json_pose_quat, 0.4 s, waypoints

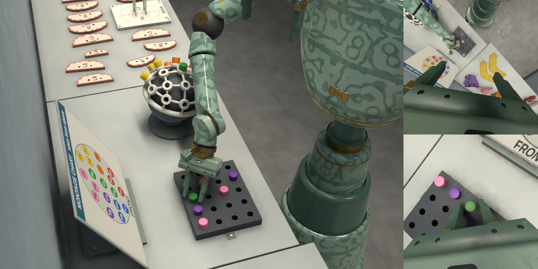R 492 -197 846, 47 17 -87, 34 -94 0, 37. L 405 -74 1413, 0 0 -100, 0 100 0, 110. Base. Camera 1180 427 1959, -55 -48 -69, -67 74 2
{"right": {"position": [0.492, -0.197, 0.846], "rotation": [0.045, -0.952, -0.166, -0.252], "gripper": 0.037}, "left": {"position": [0.405, -0.074, 1.413], "rotation": [0.000, 0.000, -1.000, 0.000], "gripper": 0.110}, "base": [0.000, 0.000, 0.000]}

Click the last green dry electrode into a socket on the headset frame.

{"right": {"gripper": 0.012}, "left": {"position": [0.405, -0.073, 1.413]}}
